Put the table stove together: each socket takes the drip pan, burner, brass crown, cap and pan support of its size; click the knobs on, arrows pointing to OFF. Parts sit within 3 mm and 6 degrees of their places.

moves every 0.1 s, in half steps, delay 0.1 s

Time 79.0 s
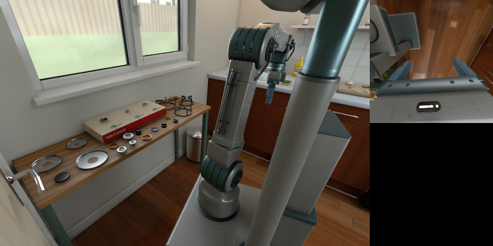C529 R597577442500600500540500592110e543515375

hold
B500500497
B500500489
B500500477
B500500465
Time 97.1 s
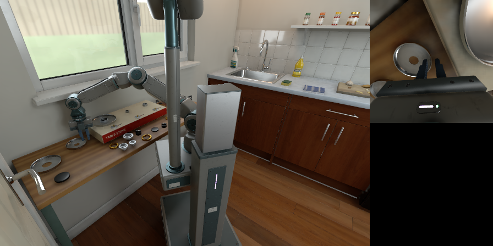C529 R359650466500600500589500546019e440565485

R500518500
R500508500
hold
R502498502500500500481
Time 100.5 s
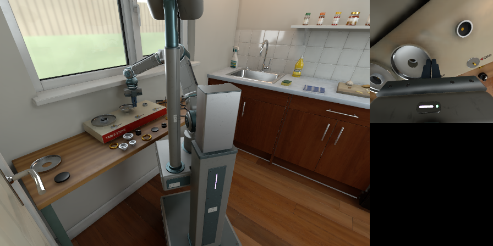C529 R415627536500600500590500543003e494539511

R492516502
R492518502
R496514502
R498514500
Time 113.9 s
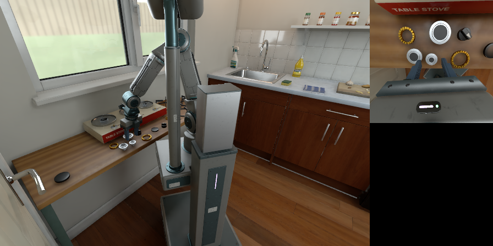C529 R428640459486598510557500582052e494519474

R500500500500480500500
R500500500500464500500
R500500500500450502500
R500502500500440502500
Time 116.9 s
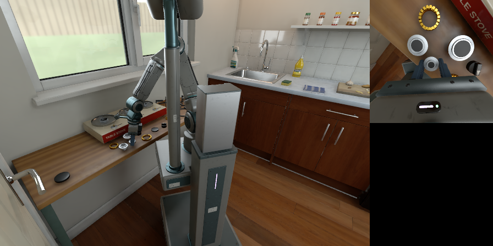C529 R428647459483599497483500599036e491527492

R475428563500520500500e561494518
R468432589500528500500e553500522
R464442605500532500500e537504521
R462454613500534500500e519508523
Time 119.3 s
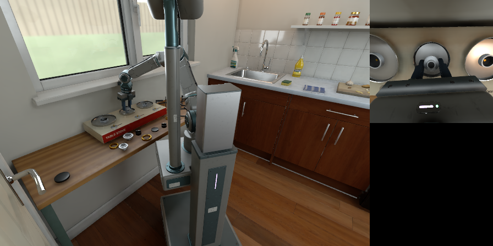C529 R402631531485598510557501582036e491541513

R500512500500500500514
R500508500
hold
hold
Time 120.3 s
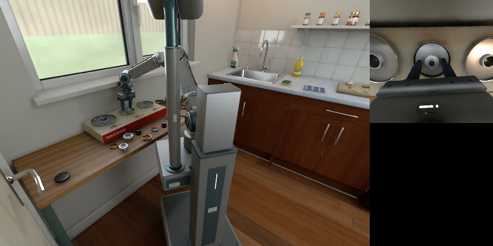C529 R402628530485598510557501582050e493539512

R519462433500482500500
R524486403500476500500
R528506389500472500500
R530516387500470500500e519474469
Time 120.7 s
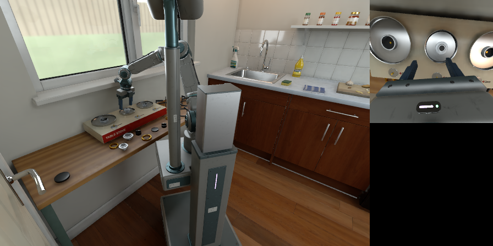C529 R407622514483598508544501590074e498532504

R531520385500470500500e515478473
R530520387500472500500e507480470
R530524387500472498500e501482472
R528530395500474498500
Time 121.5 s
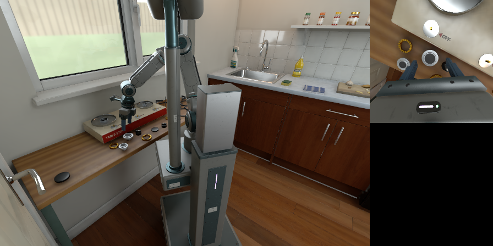C529 R418637475483598502511500599074e494527495

R500518498500500500500
hold
hold
hold
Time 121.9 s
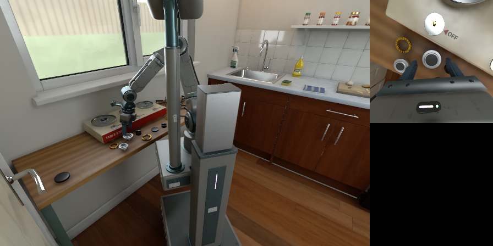C529 R418641475482598502511500599074e493528495

R502516500
R502534500
R500542500e473518513
R500538500
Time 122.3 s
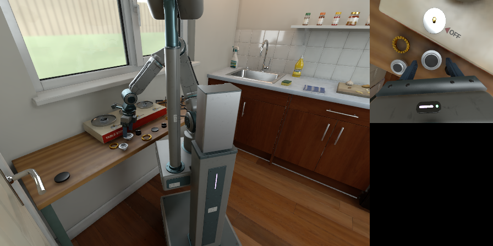C529 R418646475483598502511500599074e489530497

R500530500
R500518498
R500508500
hold
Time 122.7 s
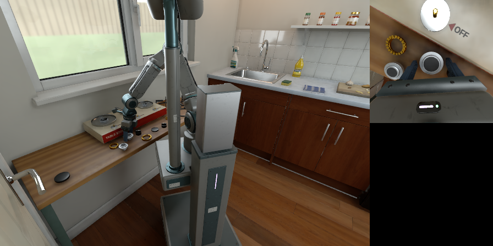C529 R418651475482598502511500599074e486532497

R500500500
R500500500500500500476
hold
hold
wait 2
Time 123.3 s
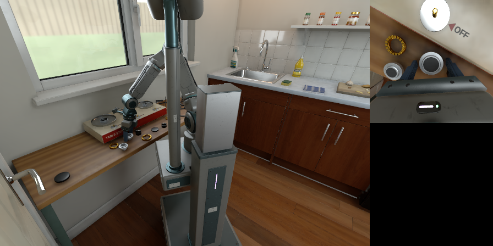C529 R418651475482598502511500599059e486532497

hold
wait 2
R500482500
R500458500
R500424500
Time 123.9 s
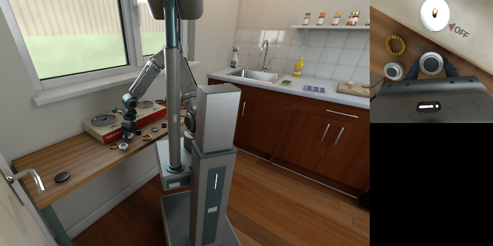C529 R418648475482598502511500599059e489530497

R496398504500502500500
R475398515500510500500e540482492
R451416528500520500500
R422448545498532500500
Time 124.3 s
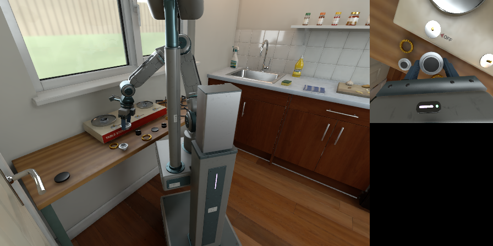C529 R414629477483598503516500599059e497526494

R404476554498540500500
R394492560500542500500
R394498560502544500500e413550517
R402500554502542500500
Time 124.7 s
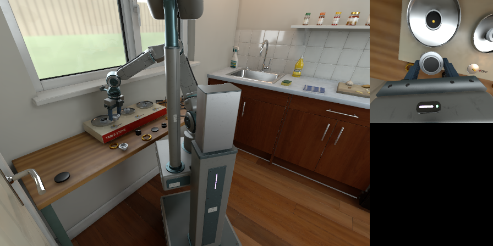C529 R393623488485599507544501590059e480535498

R414500551502536500500
R436500538502526502500
R461500522500516502500
R484498511500508502500
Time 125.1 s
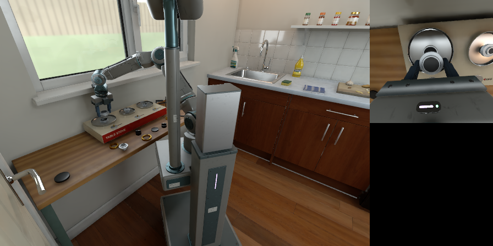C529 R377623497487599511563500578059e469542498

hold
hold
hold
R500512500
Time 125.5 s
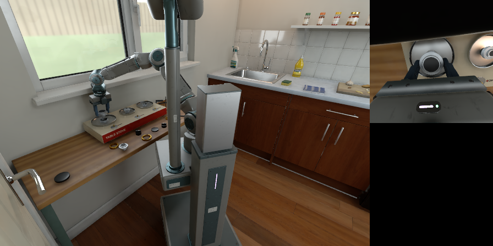C529 R375623498486598511565501576059e467543498

R498524500
R498528500
R500524500500500502500
R500522500
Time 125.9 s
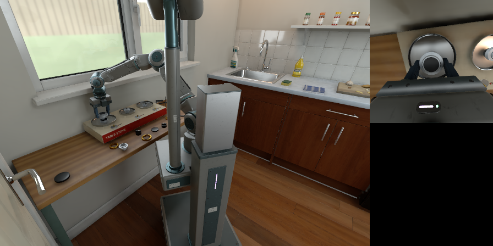C529 R375628498486598511565501576059e466544499

R500522502
R500518500
R502512500500500500513
R502506500
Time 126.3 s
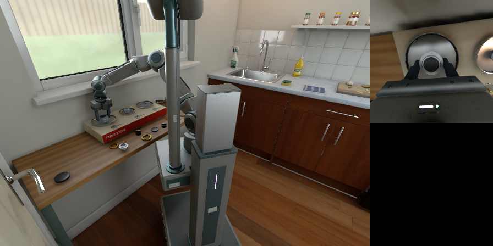C529 R375632498486598511565501576059e465546499

R500502500
hold
hold
hold
R500482500
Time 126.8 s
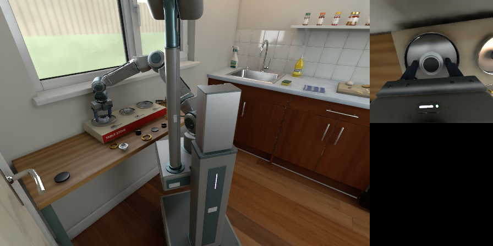C529 R375633498486598511565501576072e465546500

R502462496e510488498
R513448486e520478493
R527446473500498500491e531466483
R548464446e541456474
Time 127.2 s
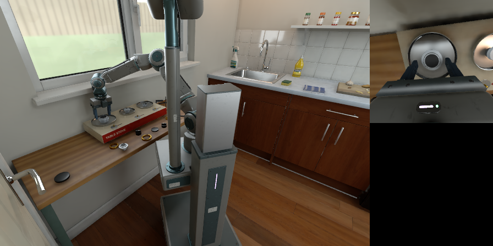C529 R376625497485598511565501576071e469541498

R567490423500496498500e545450466
R576508413500496498500e544452462
R576516411500496500500e542456458
R578522411500496500500e538460455
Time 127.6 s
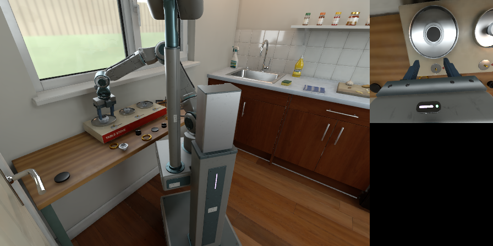C529 R389622482486598511563501577063e477533492

R578526411500496498500e532466455
R573536415498496498500
R569548419498496498500
R563554426
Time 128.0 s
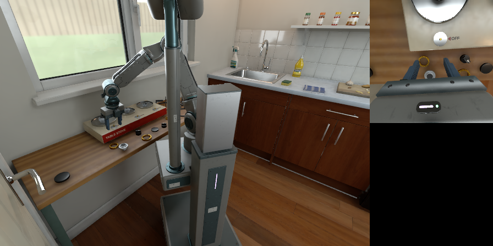C529 R407630461486598511561500579063e484524479

R554554438500498500500
R538542457500498500500
R523528475498498498500
R510514488
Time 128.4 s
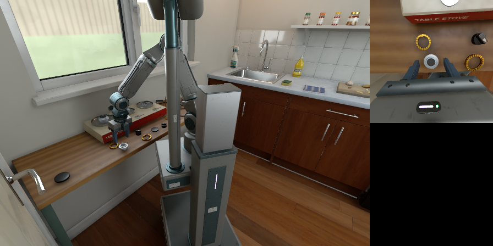C529 R418640450486598511560500580063e482523474

hold
hold
hold
R498514502
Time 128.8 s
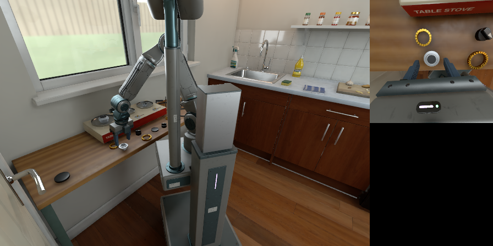C529 R418641449486599510560500580063e482524475

R498528502
R498536500e472516509
R500536500e472516507
R502528500e478510503
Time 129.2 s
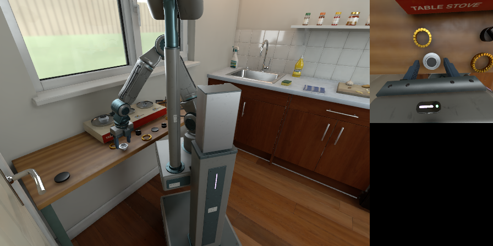C529 R418648450486599510560500580063e476527476

R502518500e486506501
Re494504500
hold
R500498500502500500476
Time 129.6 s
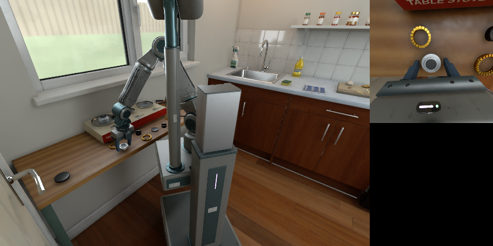C529 R418651450486599510560500580063e474528476

hold
hold
R500500500
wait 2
R500480506
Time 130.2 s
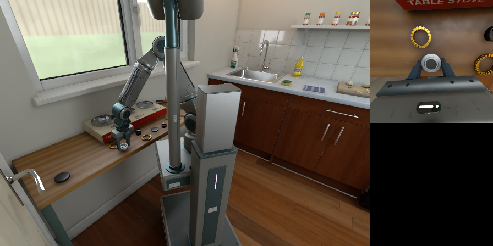C529 R418651449486598511560499580047e474527476

R501458518
R504442550
R507438584
R510440610e581480525
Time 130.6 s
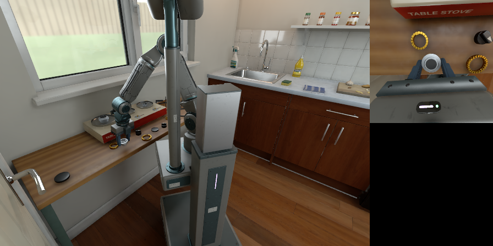C529 R418643454486598511560499580047e482524477

R511444619500498502500e573486527
R509450622e563490523
R511456625e551498524
R511464627e543506532
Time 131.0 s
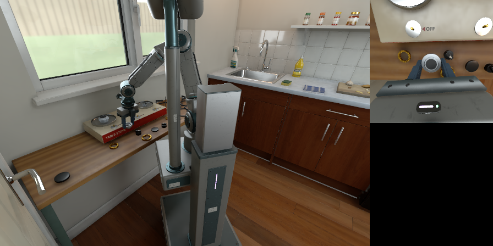C529 R421630482486598510559500581047e501521483

R511472629e532512541
R511482631e526518551
R513490631502500500500e520524557
R513494631e518530561
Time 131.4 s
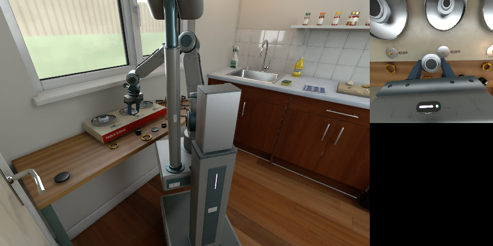C529 R423625510486599510559501581047e507525494

R513496631e516534563
R513496631e512538561
R511496629502500500500e508540558
R511496623e506542556
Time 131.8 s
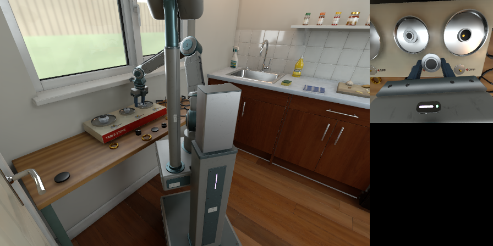C529 R425623538486598510558500581047e510533508

R512498611e502540550
R509498580e499530536
R504498548e497520522
R501498520
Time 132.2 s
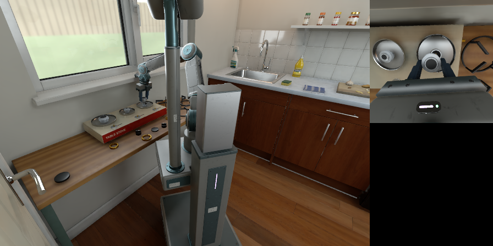C529 R427623559486598510558500581047e511540516

hold
R500498500
hold
R500502500
R500512500
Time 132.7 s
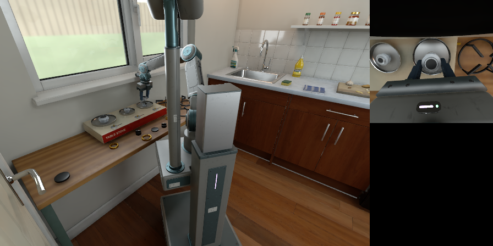C529 R427623561486598511558500581047e510540517

R498524500
R498528500498500500500
R500526500
R502524500
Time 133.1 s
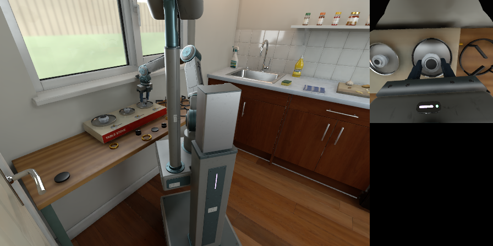C529 R427628561486598510558501581047e510542519

R500522498
R500518498
R500512500500500500514
R500506500
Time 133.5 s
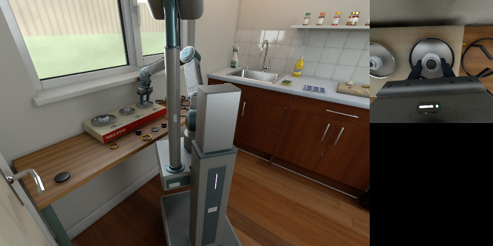C529 R427632560486598510558501581047e509543520

hold
hold
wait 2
R502482500
R504464500
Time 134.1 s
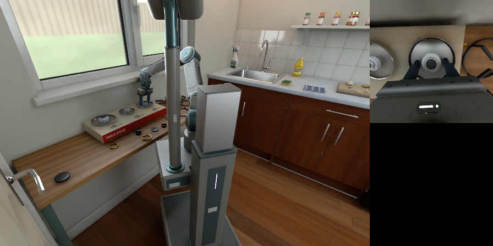C529 R427632560486599510558501581061e509543519

R518450493
R537450483500502500491e537468469
R567470471500504500500e556460458
R592498460500504500500e564456445
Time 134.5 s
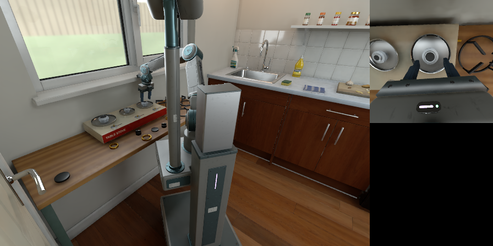C529 R433623558486598510559500581052e517536512

R604512454500506500500e567454435
R604518452500506500500e561458432
R602528454500506500500e553466434
R596540456
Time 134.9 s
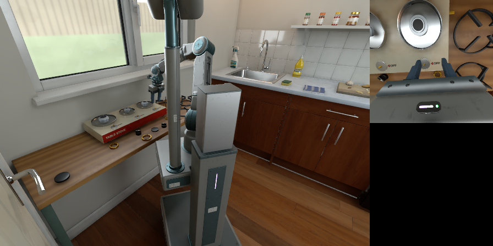C529 R455626548486598511563500578052e530527498

R575558465500504498500
R553570476
R531560487498502500500
R518538493
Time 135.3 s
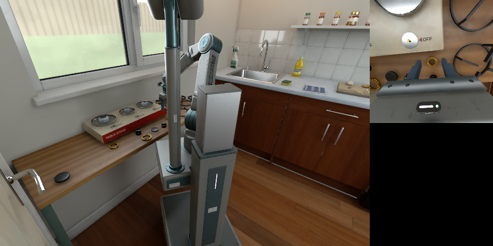C529 R470639541487598512565500576052e533526495

R508518496
hold
hold
hold
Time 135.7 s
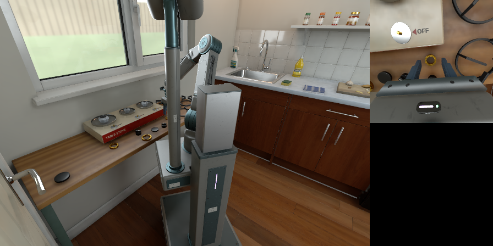C529 R472642540487598511565500576052e533526496

R500506496
R502514492
R502524492
R502532492
R500534496
